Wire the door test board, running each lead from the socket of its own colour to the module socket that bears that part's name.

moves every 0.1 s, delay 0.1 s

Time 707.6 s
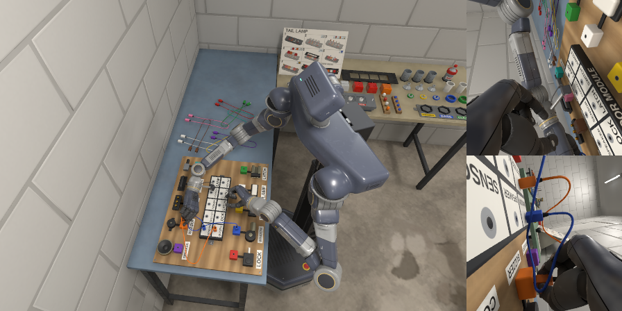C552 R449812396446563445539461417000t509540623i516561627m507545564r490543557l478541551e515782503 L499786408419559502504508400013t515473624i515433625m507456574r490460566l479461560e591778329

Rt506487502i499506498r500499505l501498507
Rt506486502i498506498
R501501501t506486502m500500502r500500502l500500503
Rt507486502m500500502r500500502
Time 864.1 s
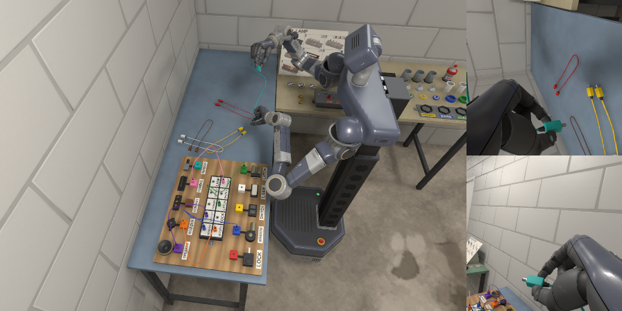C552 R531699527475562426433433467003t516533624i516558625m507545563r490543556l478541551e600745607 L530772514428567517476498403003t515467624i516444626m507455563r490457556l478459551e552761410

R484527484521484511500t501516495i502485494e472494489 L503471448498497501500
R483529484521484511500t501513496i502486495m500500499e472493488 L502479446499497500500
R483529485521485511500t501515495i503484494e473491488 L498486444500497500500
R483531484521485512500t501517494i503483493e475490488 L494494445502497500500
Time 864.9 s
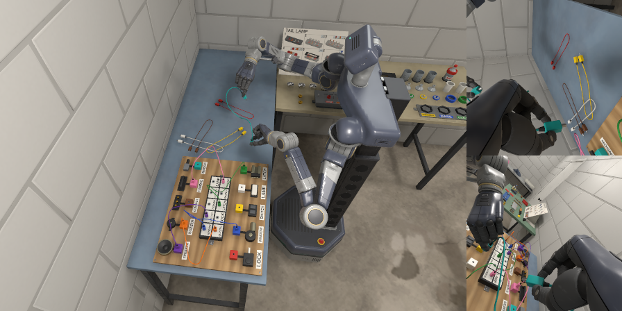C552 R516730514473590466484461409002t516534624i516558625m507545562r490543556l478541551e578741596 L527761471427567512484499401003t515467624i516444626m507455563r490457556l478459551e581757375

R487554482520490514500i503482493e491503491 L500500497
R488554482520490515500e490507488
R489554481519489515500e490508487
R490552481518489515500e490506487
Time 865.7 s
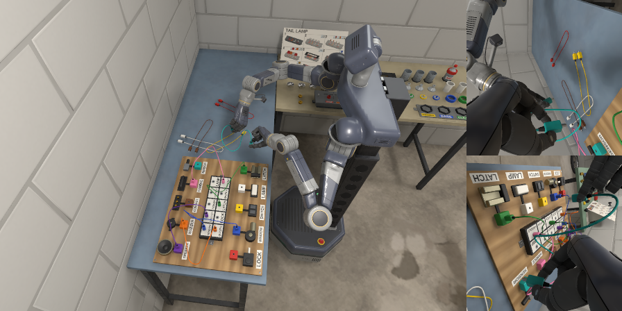C552 R504773501443582501518515403002t516534624i516557625m507545562r490543556l478541551e569745586 L526761469426567511485499401003t515467624i516444626m507455563r490457556l478459551e585757374

Rt501509497i502490497
Rt500507498i501492498
hold
R501499500
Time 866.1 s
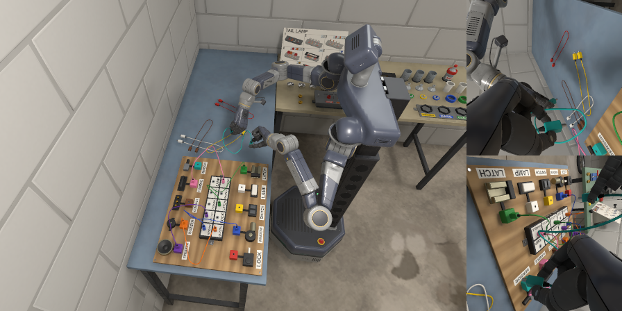C552 R504775501441581503519517403003t516534624i516558626m507545562r490543556l478541551e568746585 L526761469426567511485499401003t515467624i516444626m507455563r490457556l478459551e585757374

Rt501508498m500500501
R501499501 L501500501
L501500502
hold
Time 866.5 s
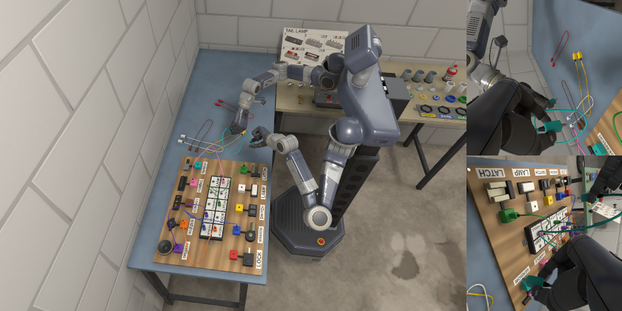C552 R504775501441581503519517403003t516533624i516558626m507545563r490543556l478541551e568746585 L526761469426567511485499401003t515467624i516444626m507455563r490457556l478459551e585757374

hold
hold
B502502500
B507509500
R501500500 B514519500
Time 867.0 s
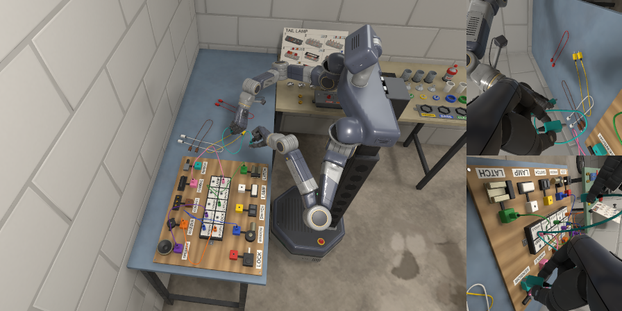C552 R504774501441581503519517403003t516533624i516558626m507545563r490543556l478541551e568746585 L526761469426567511485499401003t515467624i516444626m507455563r490457556l478459551e584758374

L498501497501500499500 B522528500
R497501495501500500500 L497501495 B528536500
B533542500
B536547500
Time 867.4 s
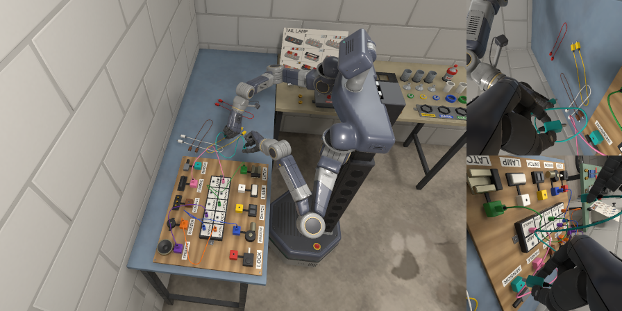C552 R494774491441581503519517403003t516533624i516558626m507545563r490543556l478541551e558746574 L516761459427567511485500401003t515467624i516444626m507455563r490457556l478459551e574758364

B538549500
B539549500
B537548500
B534545500
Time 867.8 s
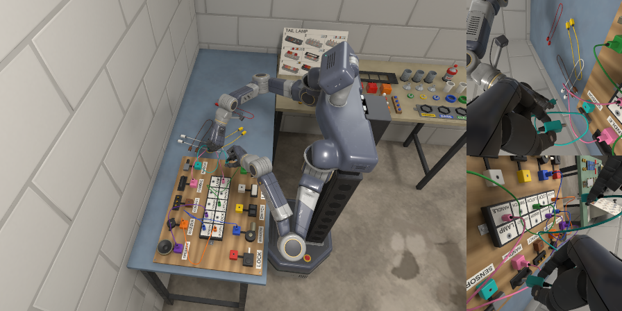C552 R474775471441581503519517403003t516533624i516558626m507545563r490543556l478541551e539746555 L496761439427567511485500401003t515467624i516444626m507455563r490457556l478459551e554758344

B530539500
B525532501
B518524501
B511514500
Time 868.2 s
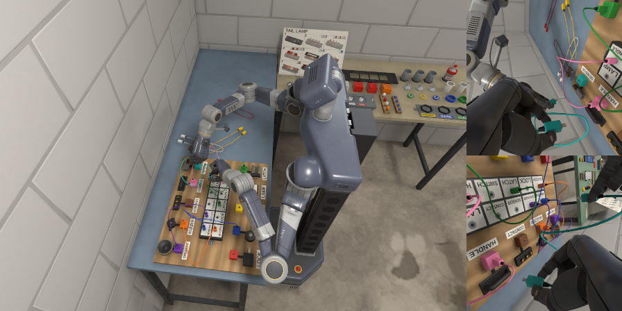C552 R458775454441581503519518403003t516533624i516558626m507545563r490543556l478541551e523746539 L480761422427567511485501401003t515467624i516444626m507455563r490457556l478459551e539758328

hold
hold
hold
hold
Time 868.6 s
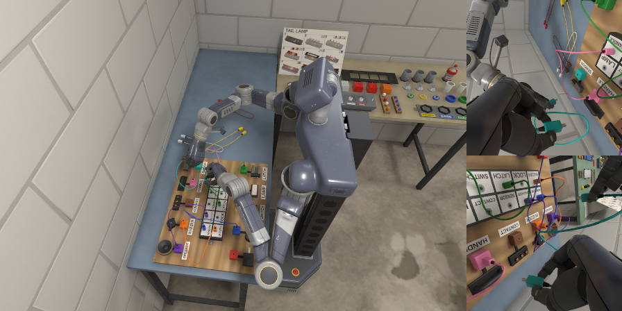C552 R455775451441581503519517403003t516533624i516558626m507545563r490543556l478541551e520746536 L478761420427567511485500401003t515467624i516444626m507455563r490457556l478459551e536757325

L498501498500500500500
hold
hold
hold
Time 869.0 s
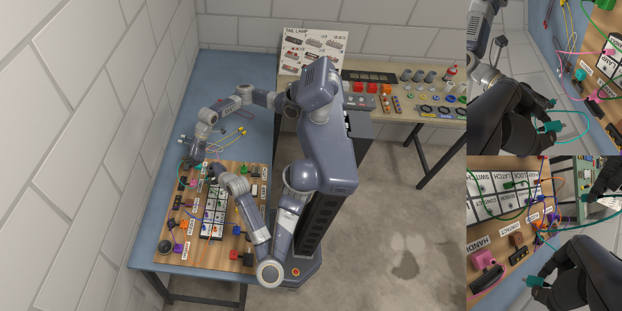C552 R455775451441581503519517403003t516533624i516558626m507545563r490543556l478541551e520746535 L477761420427567511485500401003t515467624i516444626m507455563r490457556l478459551e536758325

hold
hold
hold
hold
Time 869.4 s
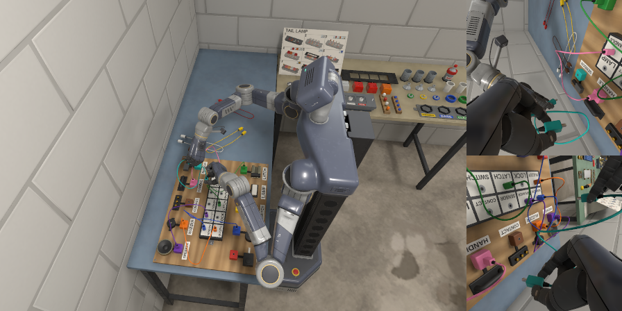C552 R455775451441581503519517403003t516533624i516558626m507545563r490543556l478541551e520746535 L478761420427567511485500401003t515467624i516444626m507455563r490457556l478459551e536758325

L502505506499499500500
L504512513499498499500
L508523519498496500500
L510532520498494501500
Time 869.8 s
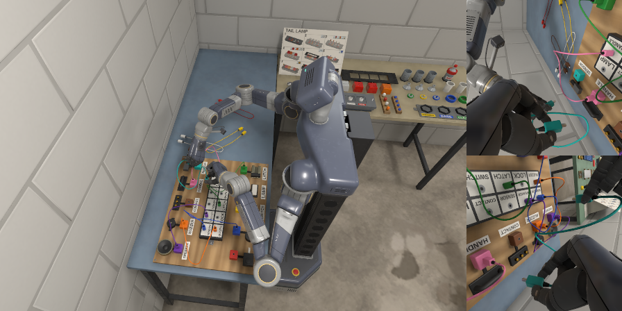C552 R455775451441581503519517403003t516533624i516558626m507545563r490543556l478541551e520746535 L478764422427568509486499401003t515467624i516444626m507455563r490457556l478459551e534759327

L508536509501497501500
L503538494503501501500e542514493
L496537484505504500500e539492480
L491535481506506498500e524475475
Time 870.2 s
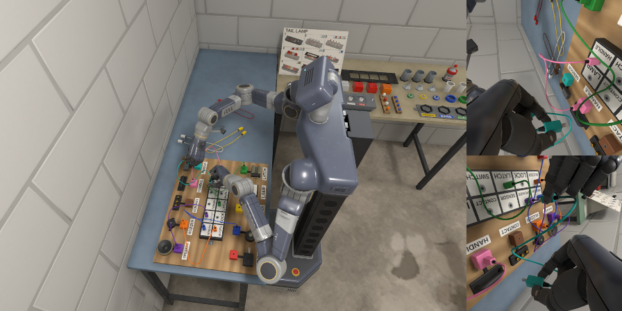C552 R455775452441581503519517403003t516533624i516558626m507545563r490543556l478541551e520746535 L480780426426567507490499400003t515467624i516444626m507455563r490457556l478459551e542768330

L491533484504504498500e512479482
L494531491502502499500e505490493
L498528497501501499500
L501525499500500499500
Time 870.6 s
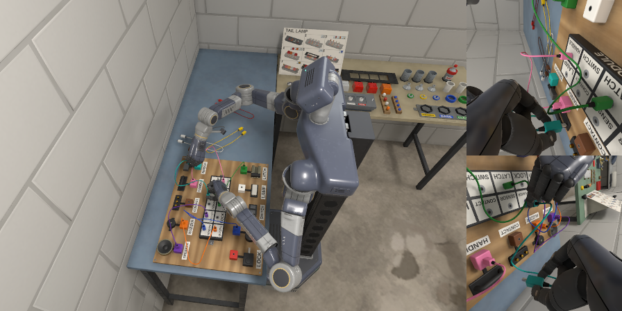C552 R455775451441581503519517403003t516533624i516558626m507545563r490543556l478541551e520746535 L477795420428568515484506401003t515467624i516444626m507455563r490457556l478459551e550761323

L502520500
L501513499
hold
L501501500
